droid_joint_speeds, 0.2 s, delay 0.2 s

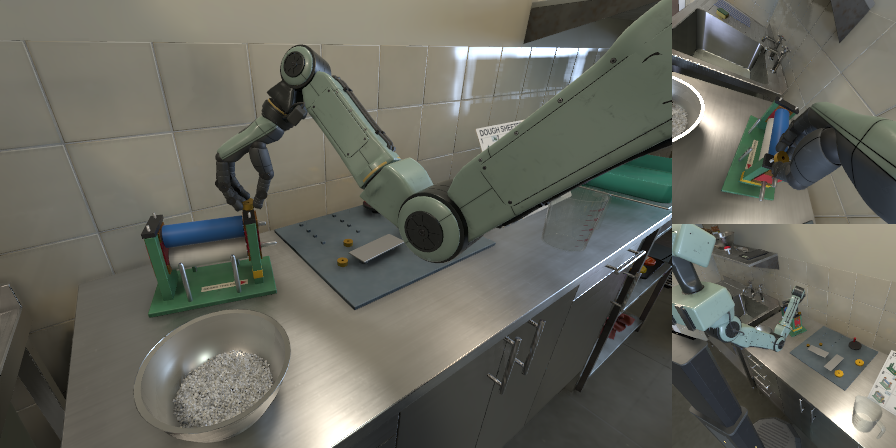R joints 9 35 94 27 -100 -36, 714 11 204, 2 1 -100, 78 63 2, 16, tips 20 39 148, 28 75 150, 5 74 150, -16 69 146. Torso joints 750. Base. Camera 209 378 448, 55 -71 -45, -79 -61 -2

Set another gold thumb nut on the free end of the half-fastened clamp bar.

[0.00, -0.02, -0.01, 0.01, 0.05, -0.01, 0.99, 0.000, 0.000, 0.000, 0.000, 0.000, 0.000, 0.000, 0.000, 0.000, 0.000, 0.000, 0.000, 0.000, 0.000, 0.000, 0.00]
